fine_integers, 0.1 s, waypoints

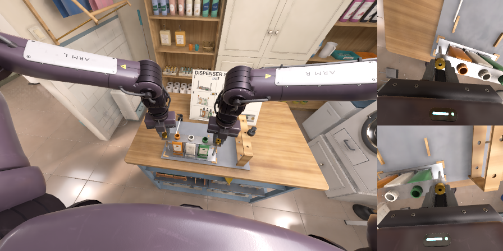R 424 -80 1048, -1 0 -100, -8 -100 0, 23. L 426 156 1048, 0 0 -100, 20 -98 0, 23. Base. Camera 130 11 1512, 61 8 -79, 13 -99 0
42380,-7958,104767,31368,-1277,-230,2261,42577,15615,104845,-31249,-3144,30,2264,0,0,0

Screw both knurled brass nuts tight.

42704,-8051,104770,30844,-5603,-72,1861,42539,15617,104888,-31374,1311,35,1756,-15,14,-2
